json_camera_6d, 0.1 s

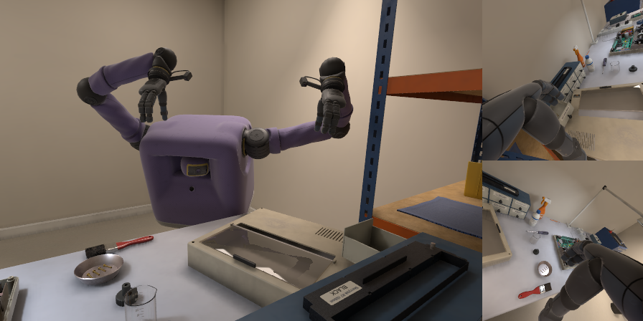R -246 -126 771, -2 98 19, -22 18 -96, 83, tips 17 -11 104, 26 92 107, 7 92 107. L 223 -88 725, -18 97 16, 1 -16 99, 83, tips 17 11 104, 26 -92 107, 7 -92 107. Camera 390, 2 -98 -18
{"right": {"position": [-0.246, -0.126, 0.771], "rotation": [0.976, 0.060, -0.208, -0.215, 0.179, -0.960], "gripper": 0.083, "thumb": [0.017, -0.011, 0.104], "index": [0.026, 0.092, 0.107], "middle": [0.007, 0.092, 0.107]}, "left": {"position": [0.223, -0.088, 0.725], "rotation": [-0.983, -0.183, -0.023, 0.007, -0.163, 0.987], "gripper": 0.083, "thumb": [0.017, 0.011, 0.104], "index": [0.026, -0.092, 0.107], "middle": [0.007, -0.092, 0.107]}}

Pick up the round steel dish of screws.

{"right": {"position": [-0.246, -0.127, 0.771], "rotation": [0.976, 0.060, -0.207, -0.215, 0.179, -0.960], "gripper": 0.083, "thumb": [0.017, -0.011, 0.104], "index": [0.026, 0.092, 0.107], "middle": [0.007, 0.092, 0.107]}, "left": {"position": [0.220, -0.060, 0.711], "rotation": [-0.975, -0.212, -0.062, -0.029, -0.159, 0.987], "gripper": 0.083, "thumb": [0.017, 0.011, 0.104], "index": [0.026, -0.092, 0.107], "middle": [0.007, -0.092, 0.107]}}
